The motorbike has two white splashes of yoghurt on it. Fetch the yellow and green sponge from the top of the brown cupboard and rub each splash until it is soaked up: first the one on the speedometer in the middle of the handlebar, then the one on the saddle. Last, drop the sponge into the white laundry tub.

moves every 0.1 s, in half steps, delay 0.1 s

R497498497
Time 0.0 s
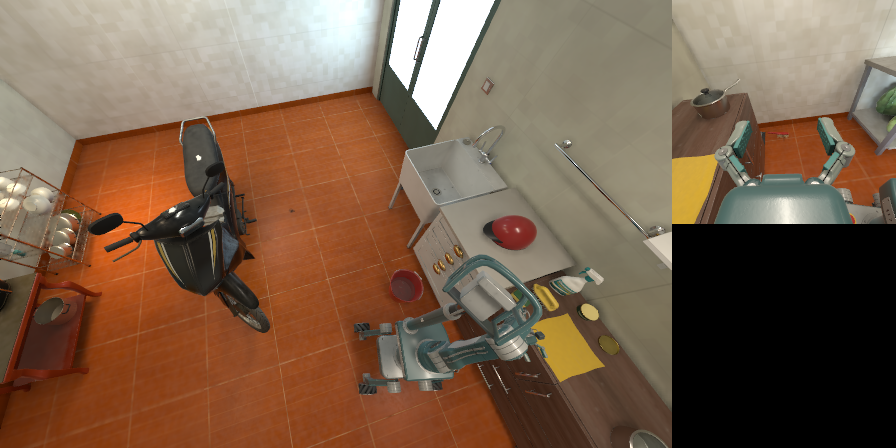C562 R718799245520507402402503480070

B501497500
B503488500
B506475500
B508462500
B511452500
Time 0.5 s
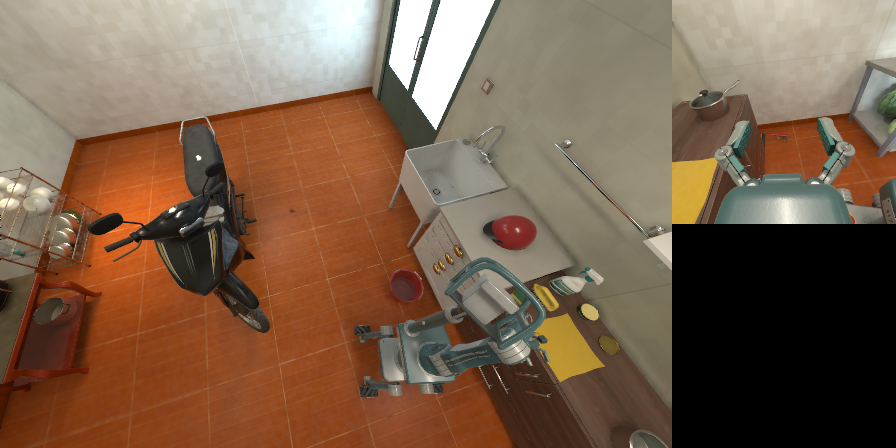C562 R720799239520507402402503480070

B513444500
B514440500
R499496499 B514440500
B514440500
B513443500
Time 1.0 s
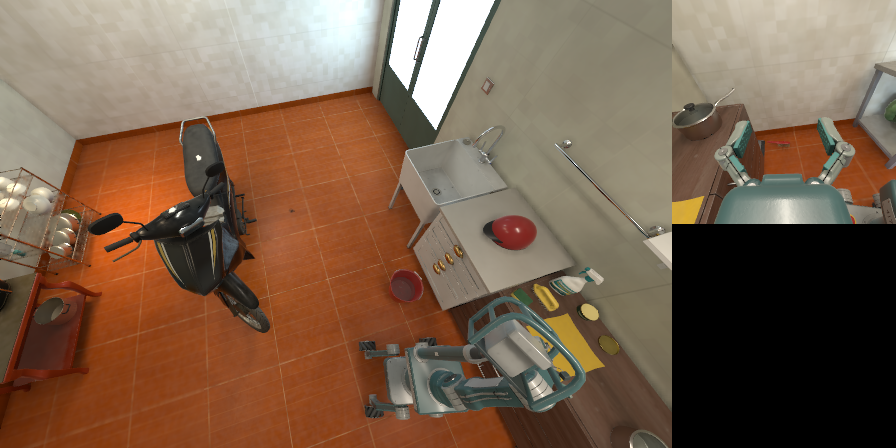C562 R729799206520507402402503480070

B512449500
B510456500
B508466500
B505477500
B503489500
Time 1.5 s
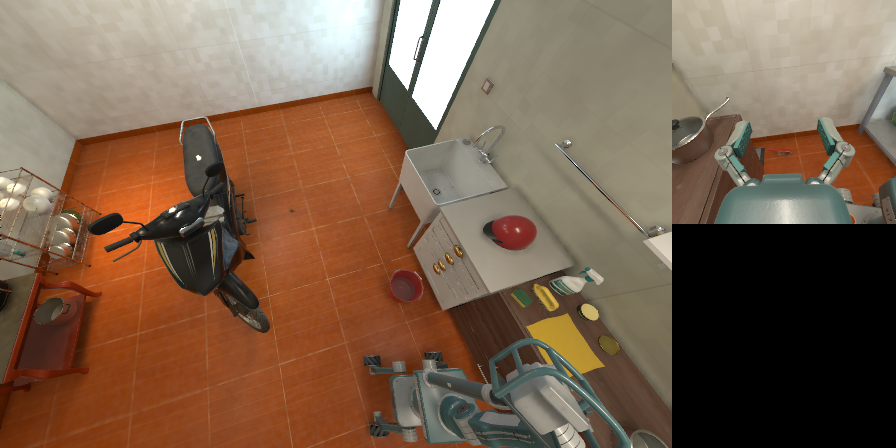C562 R736799182520508402402503480070

hold
hold
hold
hold
hold
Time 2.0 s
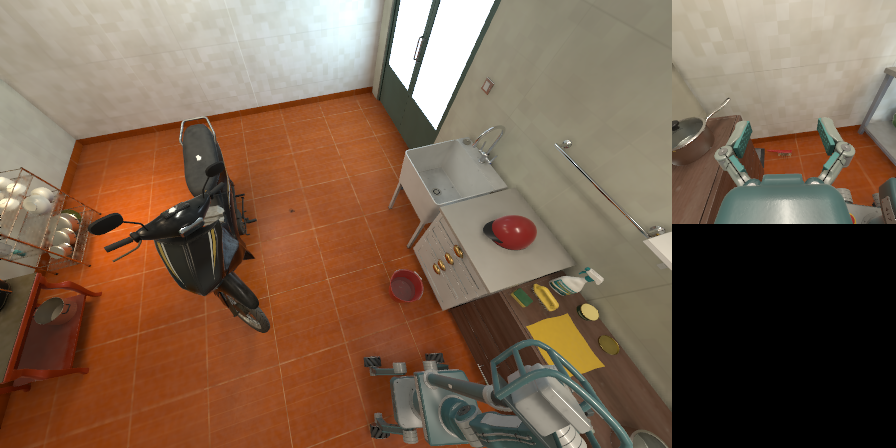C562 R737799182520507402402503480070

hold
hold
hold
hold
hold
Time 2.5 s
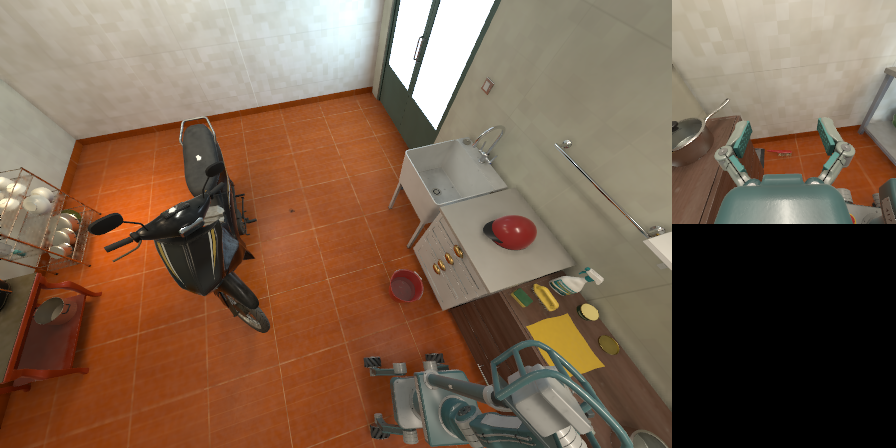C562 R737799181520507402402503480070

B503501507
B511505522
B520510540
B526513552
B528514557
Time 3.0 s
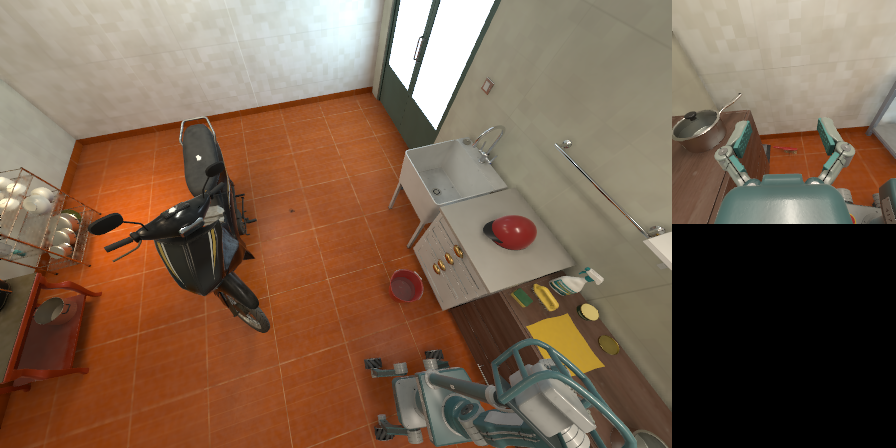C562 R742799192529507404404503472070

B526513553
B519509540
B510504522
hold
hold
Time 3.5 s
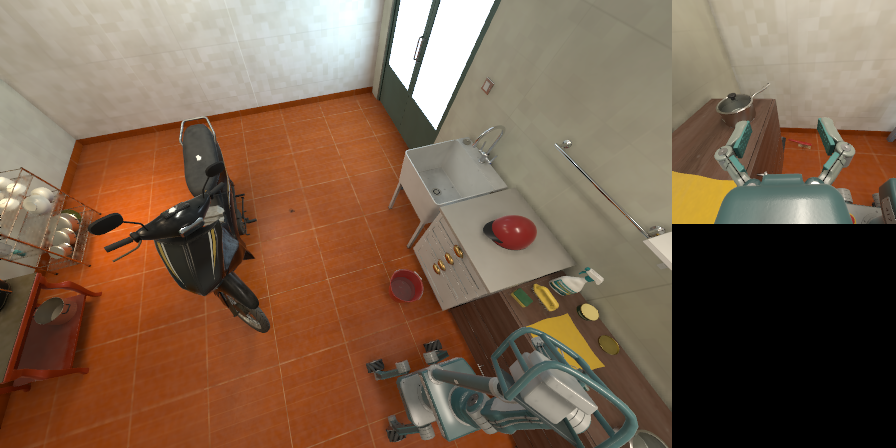C562 R749799214542507410409503458070

hold
hold
hold
R500500500501502499500 B500500500
R501508504510506496500
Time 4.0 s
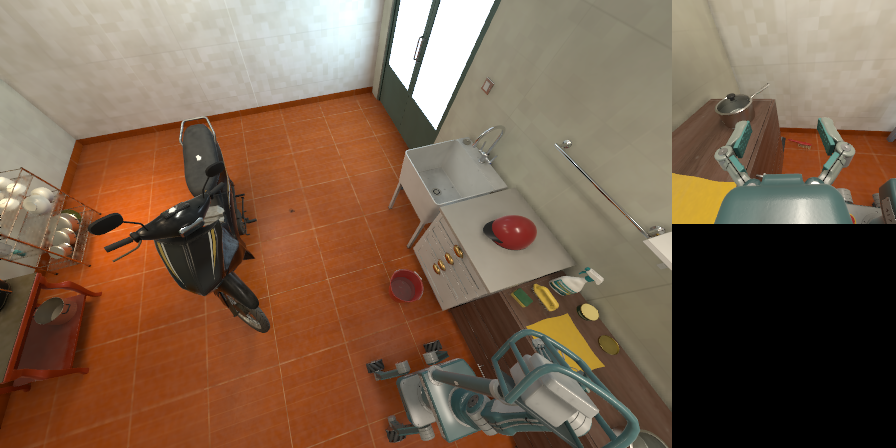C562 R749799212542507409409503458070

R504520510519512491500
R506532519530518485500
R508542526536524483500
R509546530539528480500
R509548536537530479500
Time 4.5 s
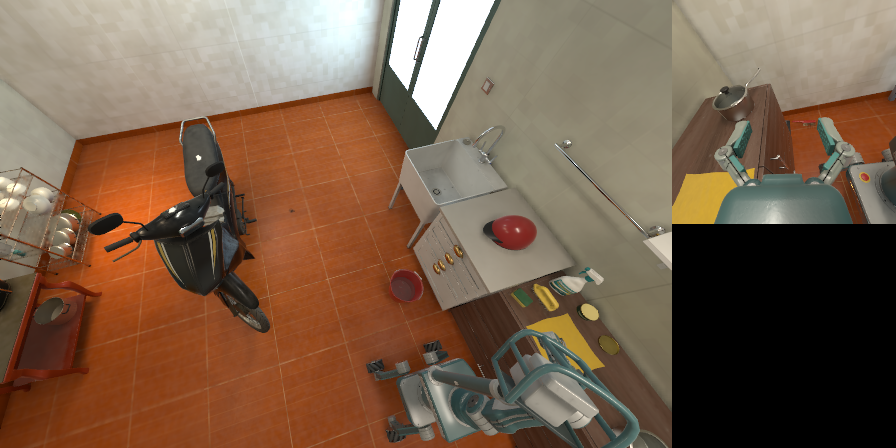C562 R751808218529525408405522477070

R509546538537532479500
R509548541537534479500
R508548547536536480500
R508546550536536480500
R508544553535538481500
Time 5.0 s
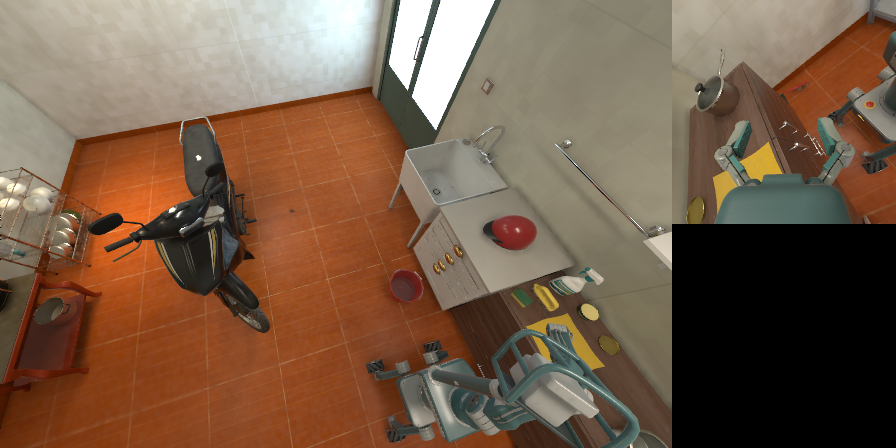C562 R753821230508552415411542518070

R508544555532540481500
R508542558530540483500
R509540560529542484500
R511538561529544484500
R511536564529544487500
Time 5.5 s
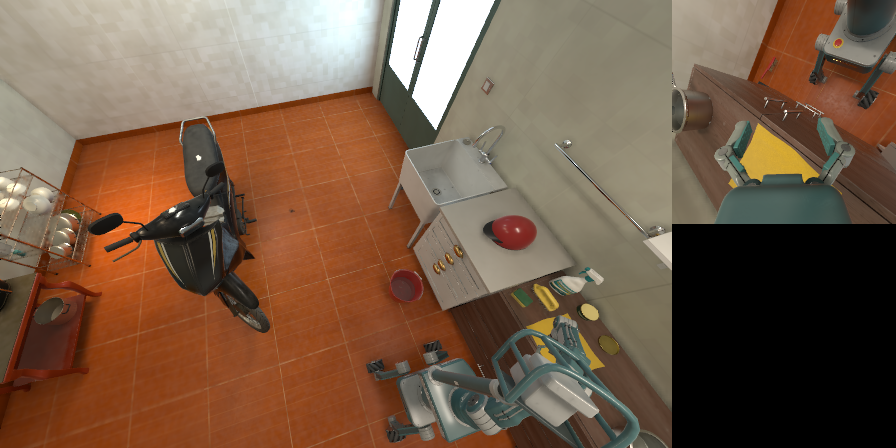C562 R756834247489575434434544561070

R512534565527544488500
R515532568526546489500
R515528571526546489500
R515526571524548491500
R516524570523548495500
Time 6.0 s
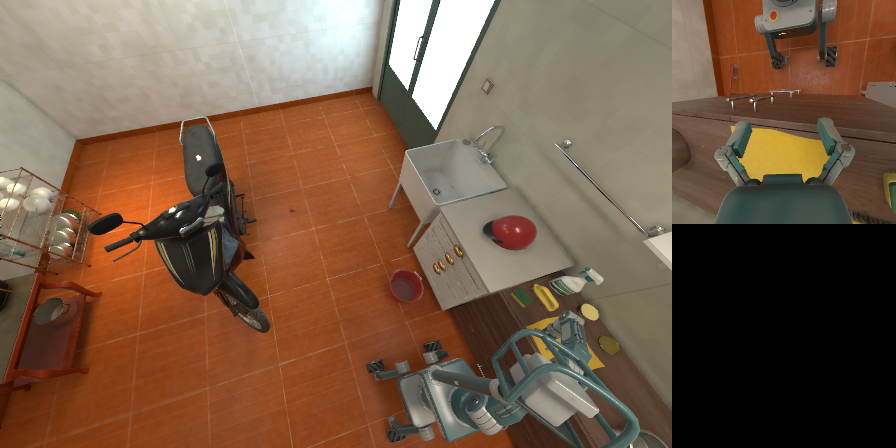C562 R760843267475589463472530591070

R519522570523550498500
R520518571523550498500
R522514570521548499500
R523510571521550502500
R525508570521550505500
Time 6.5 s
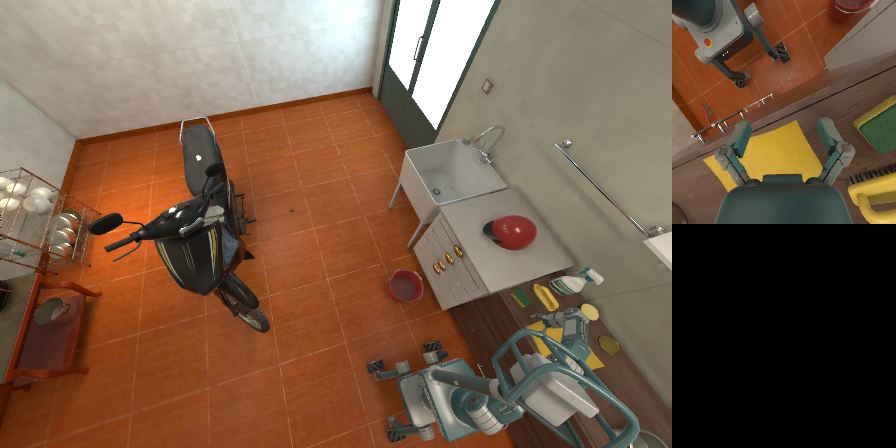C562 R766849287466594495518512598070

R528506570521550508500
R528502567520548509500
R529498566521550511500
R529496563521548513500
R529494558519546515500
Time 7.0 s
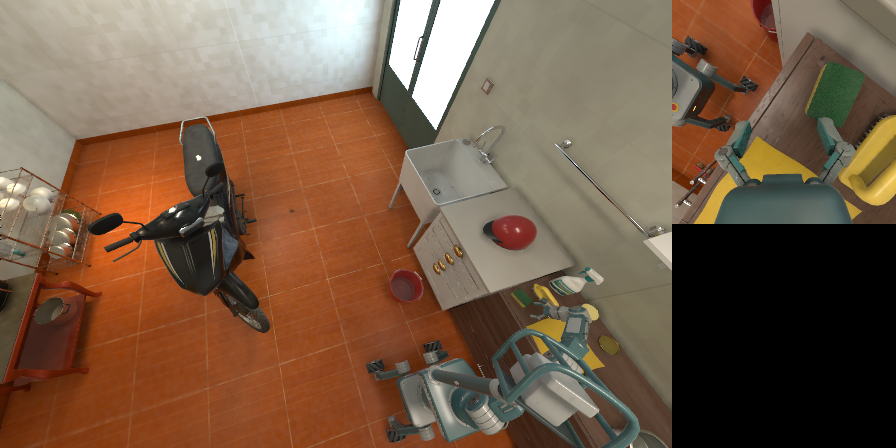C562 R774850307463588529560499580070

R527492552517542515500
R521490540515532513500
R516492529512524510500
R511492517508516506500
R507494510504512504500
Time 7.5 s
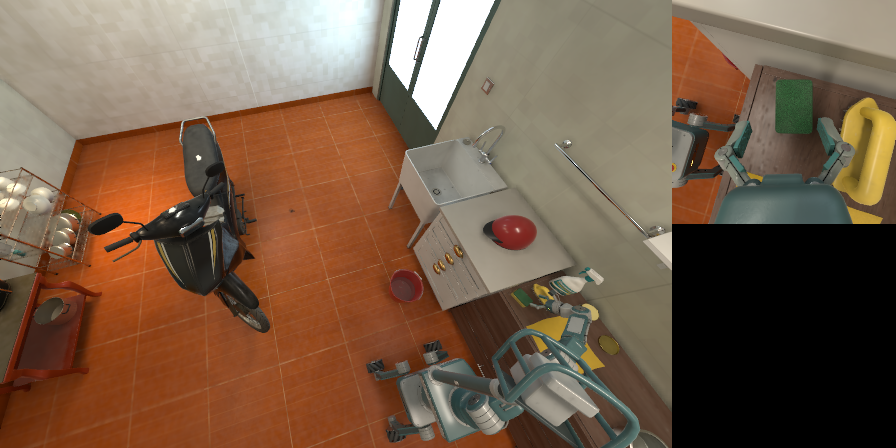C562 R780849319465578551582500557070

R503494506503508503500
R501494504
R500496500503500500500
hold
hold
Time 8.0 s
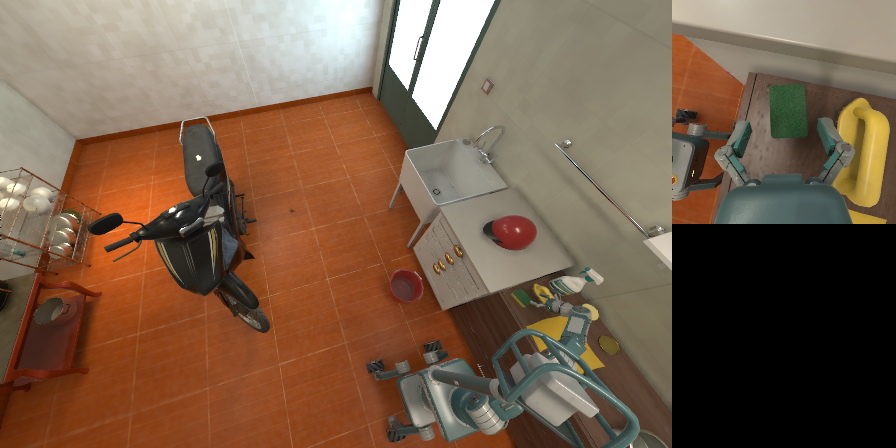C562 R781849320466577555585500553070

hold
hold
hold
R497492497
hold
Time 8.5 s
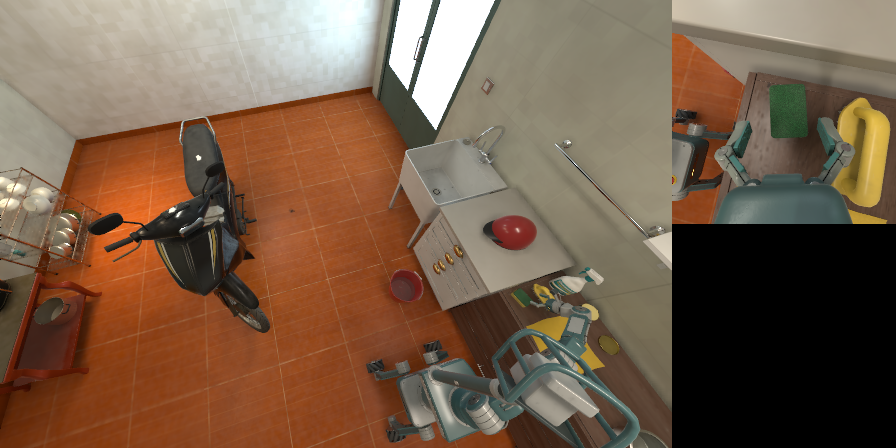C562 R781849320466577555585500553070

R499494496
hold
hold
R498518504
R498540510
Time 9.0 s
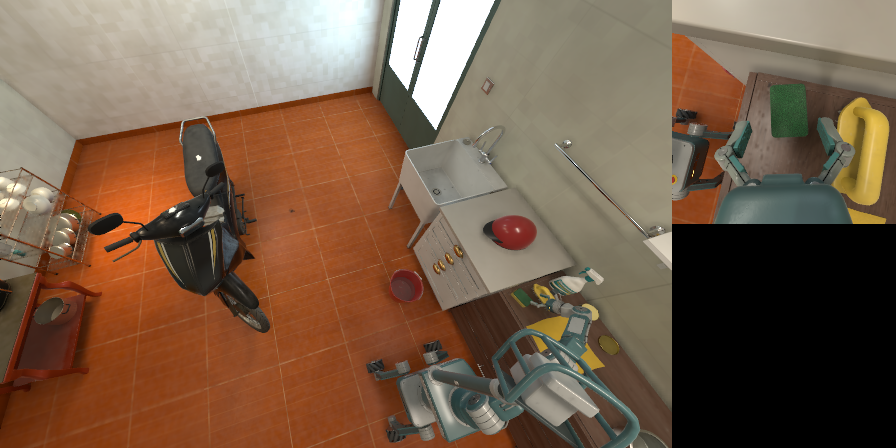C562 R781849320466577555585500553070

R498552513
R497548511
R494546511
R494538508
R494534505
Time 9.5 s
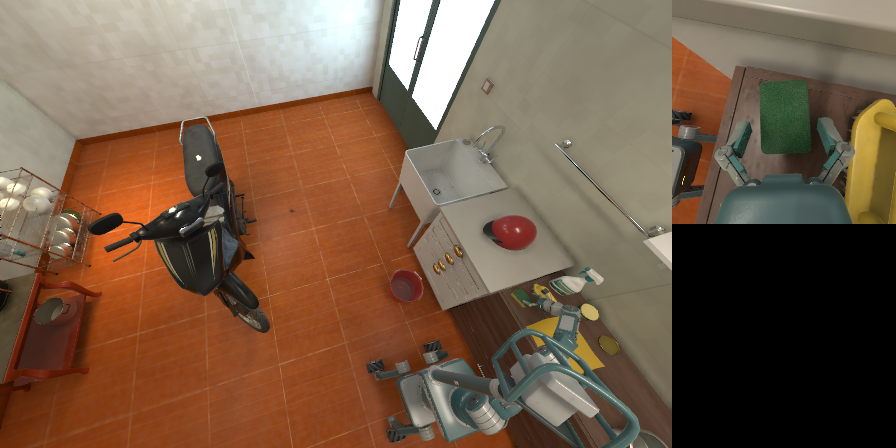C562 R780863324466577554585500553070

R494534505
R494528505
R494520503
R497506500
hold
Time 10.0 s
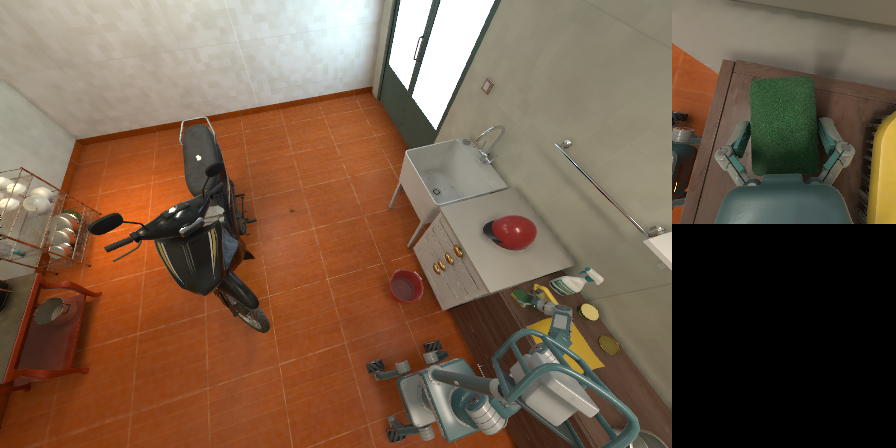C562 R779871326466577555585500553070

hold
hold
R499496499500500500475
hold
hold
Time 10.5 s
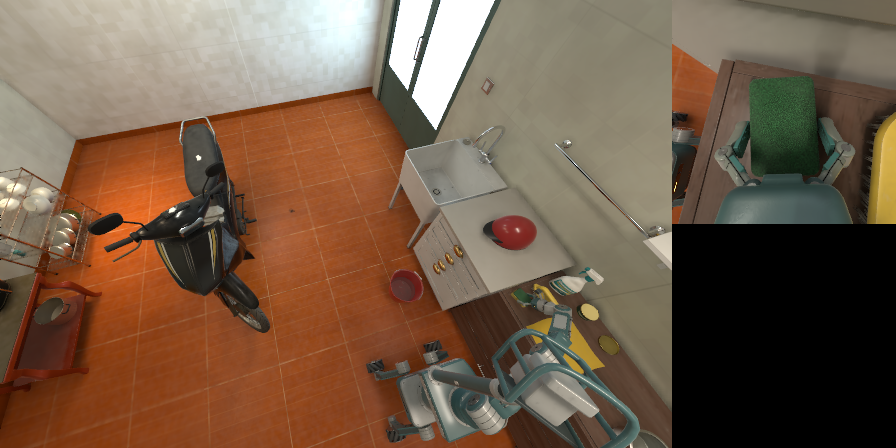C562 R779871326466577555585500553070

hold
hold
hold
hold
hold
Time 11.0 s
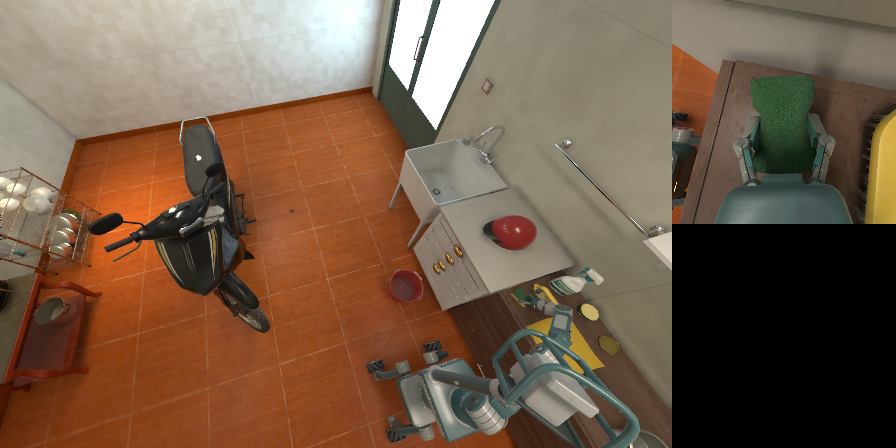C562 R779870326466577555585500553047

R499488496
R500464494
R503436492
R506412486
R502400484
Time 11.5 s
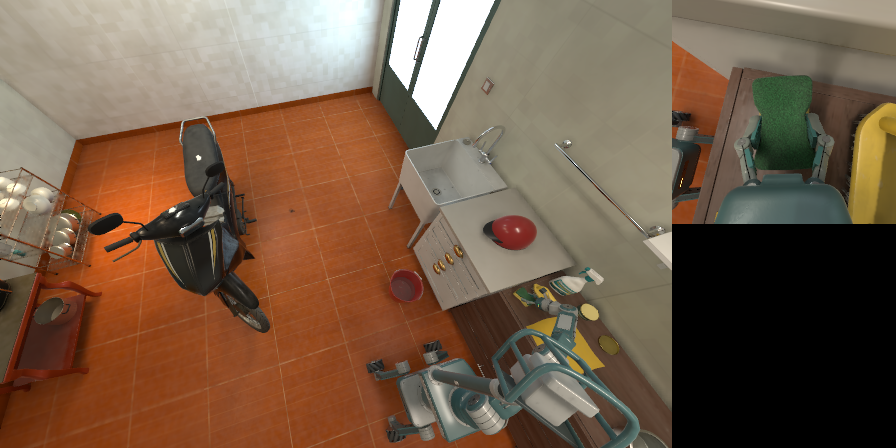C562 R780861325466577555585500553046

R493392484
R478394485
R462398486
R444406487
R430418489
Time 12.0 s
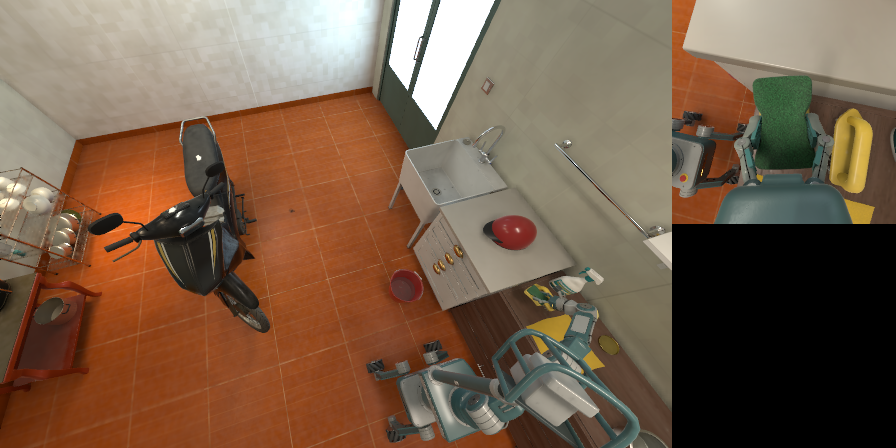C562 R775834321466577555585500553046

R420424490
R417426490
R418426489
R417428490
R417428490
